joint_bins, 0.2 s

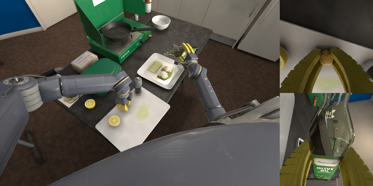R joints 5 26 13 83 -143 11 -94, 664 -599 119, 97 -22 -8, 2 -26 97, 59. L joints 69 3 -107 89 -137 86 119, 464 -98 15, 0 0 -100, 78 -63 0, 19. Camera 85 -28 732, 50 -22 -84, -40 -92 0

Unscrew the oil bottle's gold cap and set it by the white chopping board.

128 128 128 128 128 128 128 114 128 128 128 128 128 128 128 7
